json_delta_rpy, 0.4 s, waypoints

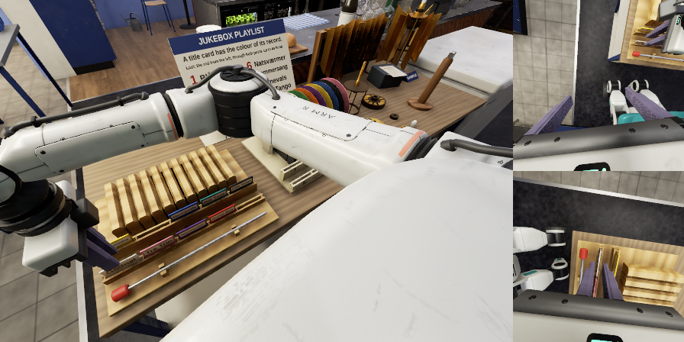R 428 76 875, -1 0 -100, 99 -16 -1, 18. L 270 280 1062, 0 0 -100, 12 -99 0, 128. Base. Head -41 49. Camera 129 -51 1298, 50 -43 -75, -65 -76 0

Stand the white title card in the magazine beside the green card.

{"right": {"position": {"x": 0.3, "y": -0.9, "z": -39.0}, "rotation": {"roll": -0.2, "pitch": -0.5, "yaw": 0.0}}, "left": {"position": {"x": -0.2, "y": 0.1, "z": 0.2}}, "head": {"pan": 0.0, "tilt": -0.1}}
